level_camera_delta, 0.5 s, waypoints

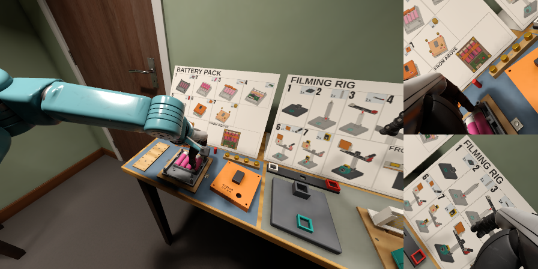R 419 172 199, 0 100 0, 20 0 98, 96, tips 15 -12 123, 21 106 124, 4 106 125. L -12 321 315, 0 100 0, -42 0 -91, 28, tips 15 -16 125, 15 -76 125, 7 -44 74. Base. Head 12 36. Camera 363, 0 58 81, 100 0 0

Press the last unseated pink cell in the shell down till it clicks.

R500500500500500500500 L500513500501499499499t500498500i500500500m499500500 B500500500 E501500
